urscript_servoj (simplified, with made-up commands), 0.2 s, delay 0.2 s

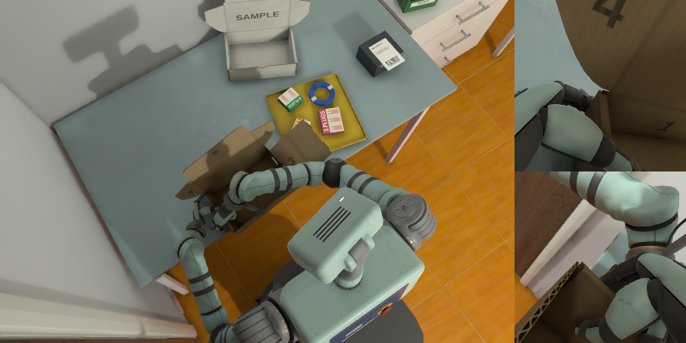R joints 64 9 -51 88 86 -86 7, 408 153 825, -2 0 -100, -4 100 0, 33, tips 13 15 105, 18 60 106, 4 61 105. L joints 13 20 -2 111 79 -65 76, 495 132 832, 9 -97 -22, -92 -16 35, 81, tips 23 11 102, 18 -85 105, 3 -89 105. Torso joints 194. Base. Camera 46 227 2256, 30 -17 -94, -55 -84 -2
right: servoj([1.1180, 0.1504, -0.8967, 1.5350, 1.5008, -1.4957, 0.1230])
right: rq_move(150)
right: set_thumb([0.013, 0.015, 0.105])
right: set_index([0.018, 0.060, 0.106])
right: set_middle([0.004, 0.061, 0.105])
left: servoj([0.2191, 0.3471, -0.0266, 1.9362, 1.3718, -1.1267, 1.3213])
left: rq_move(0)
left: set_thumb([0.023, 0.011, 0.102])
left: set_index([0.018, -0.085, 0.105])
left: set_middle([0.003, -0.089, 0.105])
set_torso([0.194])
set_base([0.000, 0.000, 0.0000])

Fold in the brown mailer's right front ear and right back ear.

right: servoj([1.2245, 0.3082, -0.8755, 1.6955, 1.6566, -1.5416, 0.3131])
right: rq_move(38)
right: set_thumb([0.012, -0.003, 0.105])
right: set_index([0.018, 0.082, 0.106])
right: set_middle([0.004, 0.082, 0.105])
left: servoj([0.2111, 0.3354, -0.0227, 1.9222, 1.3787, -1.1033, 1.2763])
left: rq_move(30)
left: set_thumb([0.012, 0.006, 0.102])
left: set_index([0.018, -0.089, 0.104])
set_base([0.000, 0.000, 0.0002])
